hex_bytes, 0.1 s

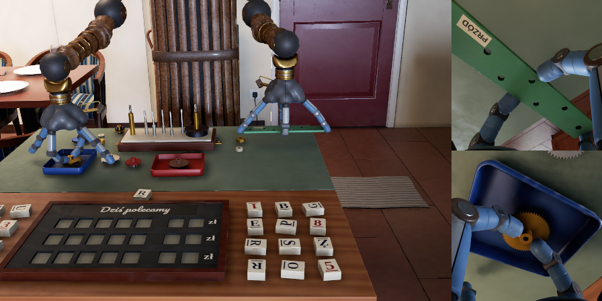R -484 558 1346, 0 100 0, -37 0 -93, 20, tips 0 -20 162, 146 0 158, 0 20 162, -143 0 160. L 171 533 1464, 0 100 0, 5 0 100, 35, tips 0 30 163, 139 0 164, 0 -25 163, -137 0 164. Base. Camera 1337, -1 37 93, 100 3 0

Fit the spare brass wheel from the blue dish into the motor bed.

800800800800800800EA780082B8078008008008007E180080D80080C800800800800800800E55800800800800800800800800800800800800800800800
